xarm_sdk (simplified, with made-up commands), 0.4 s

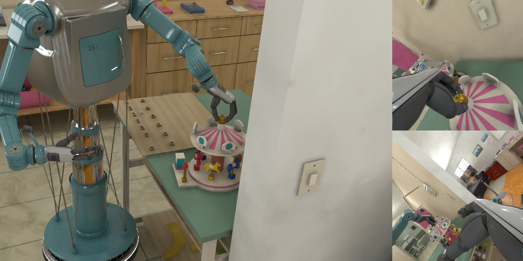R 347 -286 242, 6 100 6, 100 -5 -2, 96, tips 15 -12 123, 21 106 124, 4 106 125. L 591 158 255, 0 1 -100, -83 -56 -1, 20, tips 16 -29 124, 21 -63 125, 4 -64 125. Base. Camera 1417 -1162 1084, -50 71 -50, 79 61 7
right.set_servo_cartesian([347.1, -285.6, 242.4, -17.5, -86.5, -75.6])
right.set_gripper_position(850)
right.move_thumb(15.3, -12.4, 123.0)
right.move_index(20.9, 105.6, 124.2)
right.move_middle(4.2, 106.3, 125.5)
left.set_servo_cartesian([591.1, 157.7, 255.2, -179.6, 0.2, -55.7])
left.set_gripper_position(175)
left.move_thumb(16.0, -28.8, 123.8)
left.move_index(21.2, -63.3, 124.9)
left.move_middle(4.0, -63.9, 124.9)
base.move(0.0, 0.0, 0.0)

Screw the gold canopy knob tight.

right.set_servo_cartesian([347.5, -285.6, 242.3, -18.1, -86.5, -75.1])
right.move_thumb(14.8, -12.0, 122.6)
right.move_index(21.6, 106.1, 124.3)
right.move_middle(4.2, 105.9, 125.4)
left.set_servo_cartesian([590.9, 156.8, 255.1, -179.8, 0.1, -102.0])
left.set_gripper_position(40)
left.move_thumb(17.0, -49.2, 117.2)
left.move_index(20.7, -51.0, 120.9)
left.move_middle(4.8, -56.8, 121.8)
